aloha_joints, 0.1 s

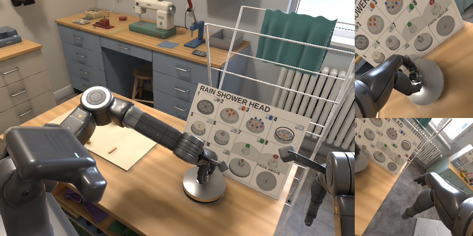R joints 109 49 -58 88 -101 96 -158, 557 -277 256, 0 0 -100, 97 24 0, 96, tips 15 -12 123, 21 106 124, 4 106 125, -13 107 122, -28 104 102. L joints 118 20 -106 96 70 -78 92, 570 45 64, 1 0 -100, -98 -22 0, 43, tips 15 -17 124, 23 -76 125, 6 -76 125, -10 -40 66, -21 -39 59. Torso joints 193. Base. Camera 61 -323 748, 57 58 -58, 73 -68 3
[2.068, 0.347, -1.848, 1.677, 1.220, -1.369, 1.609, 0.45, 0.015, -0.017, 0.124, 0.023, -0.076, 0.125, 0.006, -0.076, 0.125, -0.010, -0.040, 0.066, -0.021, -0.039, 0.059, 1.896, 0.854, -1.006, 1.533, -1.757, 1.683, -2.750, 1.00, 0.015, -0.012, 0.123, 0.021, 0.106, 0.124, 0.004, 0.106, 0.125, -0.013, 0.107, 0.122, -0.028, 0.104, 0.102, 0.193, 0.000, 0.000, 0.000]

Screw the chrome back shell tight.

[2.074, 0.184, -1.865, 1.504, 1.335, -1.635, 1.983, 0.46, 0.015, -0.017, 0.124, 0.023, -0.076, 0.125, 0.006, -0.075, 0.125, -0.010, -0.040, 0.066, -0.021, -0.039, 0.059, 1.903, 0.851, -1.005, 1.529, -1.756, 1.688, -2.750, 1.00, 0.015, -0.012, 0.123, 0.021, 0.106, 0.124, 0.004, 0.106, 0.125, -0.013, 0.107, 0.122, -0.028, 0.104, 0.102, 0.191, 0.000, 0.000, 0.000]
